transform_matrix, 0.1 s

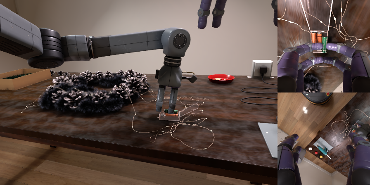R 611 89 345, 0 0 -100, 0 100 0, 151, tips 22 -87 176, 22 87 176, -22 87 176, -22 -87 176. L 616 394 33, -13 9 -99, -58 -81 0, 7, tips 22 15 156, 22 -11 157, -22 -7 155, -22 7 155. Camera 248 -202 343, 38 87 -31, 90 -42 -6
right matrix: -1.000 0.000 0.000 0.611 0.000 1.000 0.000 0.089 0.000 0.000 -1.000 0.345; gripper: 0.151; thumb: 0.022 -0.087 0.176; index: 0.022 0.087 0.176; middle: -0.022 0.087 0.176; ring: -0.022 -0.087 0.176
left matrix: 0.801 -0.585 -0.130 0.616 -0.577 -0.811 0.092 0.394 -0.159 0.001 -0.987 0.033; gripper: 0.007; thumb: 0.022 0.015 0.156; index: 0.022 -0.011 0.157; middle: -0.022 -0.007 0.155; ring: -0.022 0.007 0.155

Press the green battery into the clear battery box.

right matrix: -1.000 0.000 0.000 0.611 0.000 1.000 0.000 0.090 0.000 0.000 -1.000 0.345
left matrix: 0.805 -0.580 -0.123 0.614 -0.573 -0.815 0.089 0.395 -0.152 -0.002 -0.988 0.021; gripper: 0.000; thumb: 0.022 0.009 0.153; index: 0.022 -0.003 0.151; middle: -0.022 -0.002 0.152; ring: -0.022 0.002 0.152
